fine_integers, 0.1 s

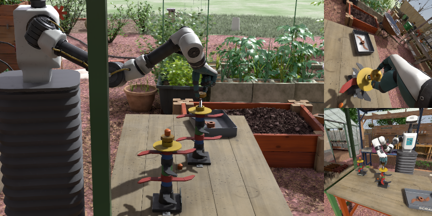R 609 -361 275, 0 0 -100, 70 71 0, 20, tips 15 22 124, 15 70 126, 7 45 63, -10 42 56, -22 42 50. Base. Camera 194 -2081 788, 15 94 -31, 99 -15 1
60939,-36070,27544,-11955,-29027,6,2043,1516,2216,12422,1487,7014,12551,658,4504,6287,-1011,4222,5611,-2198,4172,5048,0,0,0

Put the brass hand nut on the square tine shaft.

60928,-36000,27039,-11956,-29030,4,486,1623,4288,11922,1760,5028,12027,660,4506,6279,-1061,4172,5682,-2161,4175,5034,-3,-4,0
